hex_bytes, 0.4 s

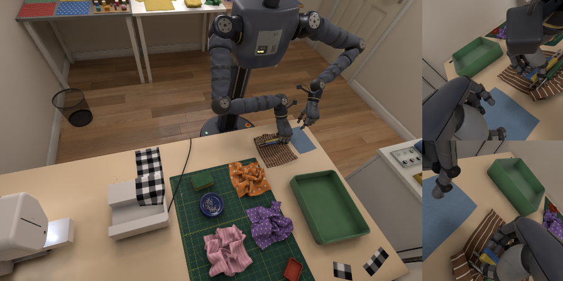R 450 889 672, -4 100 -3, 47 0 -88, 23, tips 16 27 125, 21 66 125, 4 63 125, -12 59 121, -28 62 109. L 565 849 751, -20 96 -17, 2 18 98, 25, tips 15 -19 124, 15 -75 125, 6 -43 74, -10 -40 66, -22 -39 60. Base. Camera 1677, 6 81 58, 100 -8 0

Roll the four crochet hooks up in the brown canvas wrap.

82179B8288027F6764EBE800800800800800800800800800800800800800800800800800800800800800BD7800800800800800800800800800800800800800800800800800800
